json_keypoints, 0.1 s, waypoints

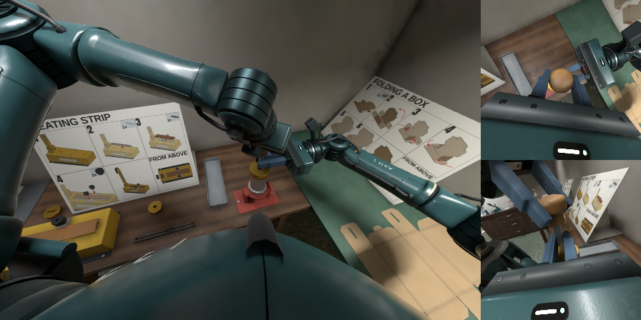R 401 -17 198, -27 96 -9, 96 27 1, 13. L 403 -18 252, 54 -18 -82, -33 -94 -1, 40. Base. Head 6 48. Camera 108 8 523, 67 7 -74, 10 -99 0
{"right": {"points": [434.0, -132.4, 208.0, 385.6, -21.9, 197.7, 417.1, -12.9, 197.9]}, "left": {"points": [338.5, 3.1, 351.1, 393.3, -46.6, 252.0, 413.1, 10.0, 252.6]}, "base": [0.0, 0.0, 0.000], "head": [0.104, 0.837]}

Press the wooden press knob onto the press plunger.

{"right": {"points": [433.6, -132.6, 198.1, 391.6, -20.2, 188.2, 411.0, -14.7, 188.2]}, "left": {"points": [339.0, 3.1, 356.8, 395.0, -42.3, 257.5, 411.6, 5.5, 258.0]}, "base": [0.4, -0.1, 0.000], "head": [0.105, 0.831]}
